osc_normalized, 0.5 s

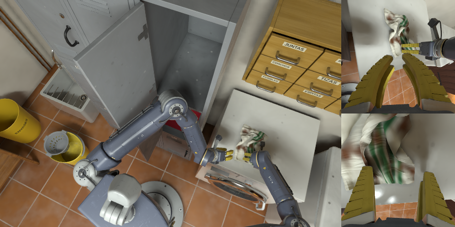R 649 -370 870, 27 -11 -96, 22 -96 17, 110. L 549 -199 983, 60 -42 -68, 11 -80 59, 22. Camera 131 -128 2229, 31 25 -92, 60 -80 -1

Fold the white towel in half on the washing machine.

[0.037, -0.134, -0.001, 0.000, 0.000, 0.000, -0.99, 0.000, 0.000, 0.000, 0.000, 0.000, 0.000, 0.63]
